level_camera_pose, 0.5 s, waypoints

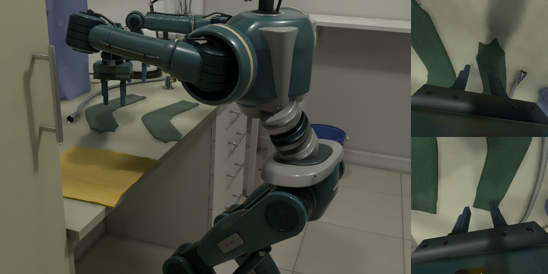R -235 468 1703, 0 100 1, -99 0 11, 42. L -269 466 1434, 0 100 0, -100 0 10, 42. Base. Camera 1299, 1 37 93, 100 -3 0
R441617676500600501401500511042 L433617609500600500400500510042 B500500500

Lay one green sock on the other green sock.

R442633675500600500401500512042 L433633609499600500401499511042
